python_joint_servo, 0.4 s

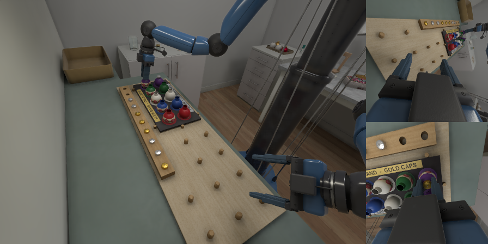R joints 52 20 82 6 -94 -38, 412 -603 93, 17 -4 -98, -24 -97 0, 23. L joints 10 14 87 55 -97 -36, 546 110 167, 12 -81 -58, -64 -51 57, 75. Torso joints 808. Base. Camera 836 130 511, -53 -53 -66, -74 67 7
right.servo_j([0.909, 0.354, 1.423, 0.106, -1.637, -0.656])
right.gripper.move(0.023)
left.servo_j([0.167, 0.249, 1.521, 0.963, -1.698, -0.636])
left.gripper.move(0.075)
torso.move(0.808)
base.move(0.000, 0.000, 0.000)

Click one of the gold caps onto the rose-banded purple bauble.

right.servo_j([0.909, 0.353, 1.414, 0.106, -1.626, -0.657])
right.gripper.move(0.000)
